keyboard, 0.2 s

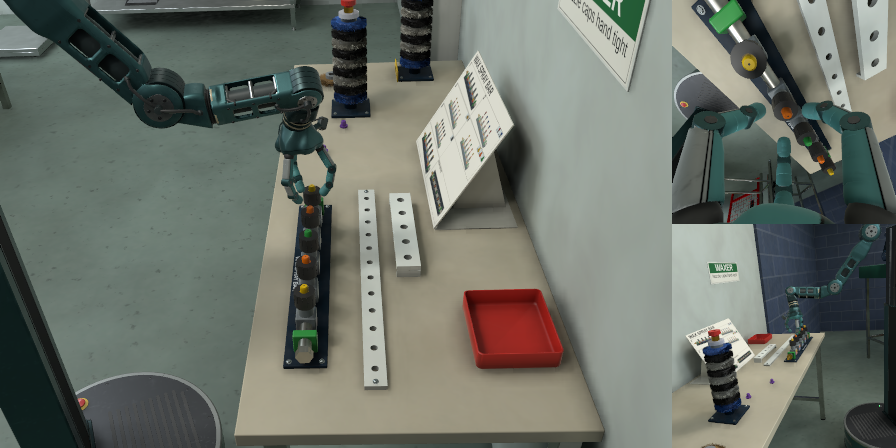R -86 744 1169, 10 98 -18, 47 -20 -86, 50, tips 0 -33 152, 29 17 152, -28 16 152. Base. Camera 895, -2 58 81, 100 3 0

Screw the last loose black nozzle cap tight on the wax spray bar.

> f21 s9 q18 x1
